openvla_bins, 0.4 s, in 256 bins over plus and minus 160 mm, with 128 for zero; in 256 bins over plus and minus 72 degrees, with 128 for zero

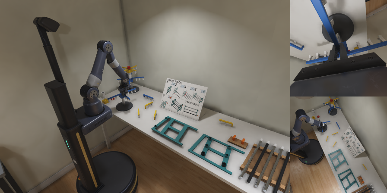R -205 -16 1730, -11 68 73, -83 33 -44, 11. Base. Camera 960, -10 -87 -48

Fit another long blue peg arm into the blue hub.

128 128 127 128 128 128 57 128 128 128
